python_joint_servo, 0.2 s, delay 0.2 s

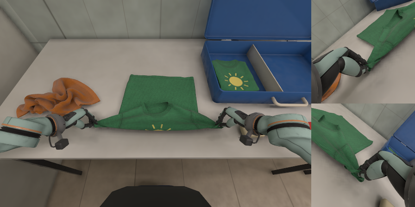R joints 7 67 -11 138 63 -67 67, 401 -237 30, 1 27 -96, 98 17 5, 0, tips 11 36 104, 18 39 104, 3 39 106. L joints 34 94 -51 140 40 -40 88, 397 234 30, 1 -27 -96, -97 25 -8, 0, tips 14 -40 102, 19 -49 107, 4 -37 101. Torso joints 174. Base. Head 0 44. Camera 183 0 496, 55 0 -83, 0 -100 0
right.servo_j([0.118, 1.174, -0.193, 2.415, 1.095, -1.165, 1.176])
right.gripper.move(0.000)
right.move_thumb(0.011, 0.036, 0.104)
right.move_index(0.018, 0.039, 0.104)
right.move_middle(0.003, 0.039, 0.106)
left.servo_j([0.602, 1.634, -0.892, 2.441, 0.697, -0.692, 1.540])
left.gripper.move(0.000)
left.move_thumb(0.014, -0.040, 0.102)
left.move_index(0.019, -0.049, 0.107)
left.move_middle(0.004, -0.037, 0.101)
torso.move(0.174)
base.move(0.000, 0.000, 0.000)
head.move(-0.002, 0.769)

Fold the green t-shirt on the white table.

right.servo_j([0.107, 1.169, -0.208, 2.420, 1.077, -1.176, 1.181])
right.move_thumb(0.017, 0.064, 0.088)
right.move_index(0.014, 0.019, 0.093)
right.move_middle(0.004, 0.028, 0.099)
left.servo_j([0.592, 1.625, -0.901, 2.446, 0.695, -0.716, 1.544])
left.move_thumb(0.017, -0.062, 0.089)
left.move_index(0.015, -0.025, 0.095)
left.move_middle(0.004, -0.035, 0.100)
